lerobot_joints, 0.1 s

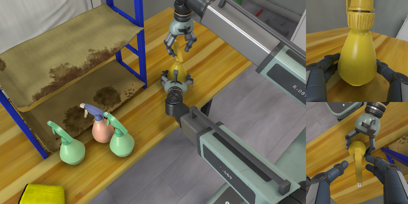R joints -5 104 205 0 -103 -58, 658 -119 187, 1 0 -100, 45 89 0, 41, tips 0 -30 146, 12 28 147, -12 28 147. L joints -14 72 81 82 -34 -3, 661 -118 43, 61 -72 -34, -76 -65 0, 74, tips 0 48 145, 12 -44 146, -12 -43 146. Torso joints 522. Camera 140 487 874, 46 -41 -79, -68 -73 -2
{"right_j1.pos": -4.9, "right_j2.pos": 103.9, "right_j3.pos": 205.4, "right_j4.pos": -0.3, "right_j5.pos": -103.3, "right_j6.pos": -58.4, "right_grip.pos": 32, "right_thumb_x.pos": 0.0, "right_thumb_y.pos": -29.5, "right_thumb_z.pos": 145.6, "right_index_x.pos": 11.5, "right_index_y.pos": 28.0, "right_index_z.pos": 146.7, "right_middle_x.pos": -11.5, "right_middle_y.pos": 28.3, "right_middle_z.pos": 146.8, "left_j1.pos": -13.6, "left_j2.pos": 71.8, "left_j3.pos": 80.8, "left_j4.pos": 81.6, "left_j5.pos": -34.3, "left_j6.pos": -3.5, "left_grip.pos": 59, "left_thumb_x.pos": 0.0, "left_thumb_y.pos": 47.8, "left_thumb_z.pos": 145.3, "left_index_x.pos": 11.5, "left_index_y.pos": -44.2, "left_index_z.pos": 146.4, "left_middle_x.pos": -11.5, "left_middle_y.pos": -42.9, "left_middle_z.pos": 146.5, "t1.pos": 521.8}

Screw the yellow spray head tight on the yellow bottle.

{"right_j1.pos": -4.9, "right_j2.pos": 103.6, "right_j3.pos": 204.1, "right_j4.pos": -0.2, "right_j5.pos": -102.9, "right_j6.pos": -58.4, "right_grip.pos": 32, "right_thumb_x.pos": 0.0, "right_thumb_y.pos": -30.2, "right_thumb_z.pos": 145.6, "right_index_x.pos": 11.5, "right_index_y.pos": 28.4, "right_index_z.pos": 146.6, "right_middle_x.pos": -11.5, "right_middle_y.pos": 28.0, "right_middle_z.pos": 146.8, "left_j1.pos": -13.6, "left_j2.pos": 71.8, "left_j3.pos": 80.7, "left_j4.pos": 81.6, "left_j5.pos": -34.3, "left_j6.pos": -3.5, "left_grip.pos": 47, "left_thumb_x.pos": 0.0, "left_thumb_y.pos": 34.7, "left_thumb_z.pos": 144.5, "left_index_x.pos": 11.5, "left_index_y.pos": -34.2, "left_index_z.pos": 145.5, "left_middle_x.pos": -11.5, "left_middle_y.pos": -33.7, "left_middle_z.pos": 145.7, "t1.pos": 521.9}
